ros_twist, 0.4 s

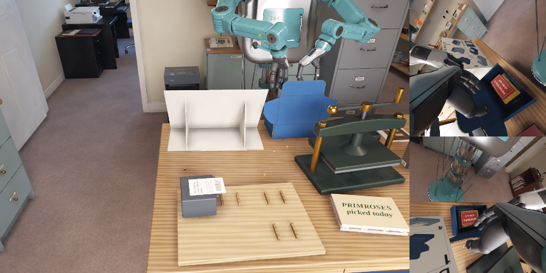R 503 -112 257, 26 -17 -95, -63 71 -30, 38, tips 15 20 124, 21 74 126, 4 74 125. L 454 49 256, 13 20 -97, -8 98 19, 38, tips 15 -20 124, 21 -73 125, 4 -73 125. Base. Camera 1692 -473 755, -85 4 -53, 5 100 -1

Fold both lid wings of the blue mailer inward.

right_twist: {linear: {x: 0.000, y: 0.000, z: 0.000}, angular: {x: 0.00, y: 0.00, z: 0.00}}
right_gripper: {position: 0.038}
right_thumb: {thumb_x: 0.000, thumb_y: 0.000, thumb_z: 0.000}
right_index: {index_x: 0.000, index_y: 0.000, index_z: 0.000}
right_middle: {middle_x: 0.000, middle_y: 0.000, middle_z: 0.000}
left_twist: {linear: {x: 0.040, y: 0.061, z: 0.001}, angular: {x: 0.11, y: 0.03, z: -0.67}}
left_gripper: {position: 0.038}
left_thumb: {thumb_x: 0.000, thumb_y: 0.000, thumb_z: 0.000}
left_index: {index_x: 0.000, index_y: 0.000, index_z: 0.000}
left_middle: {middle_x: 0.000, middle_y: 0.000, middle_z: 0.000}
cmd_vel: {linear: {x: 0.000, y: 0.000}, angular: {z: 0.000}}
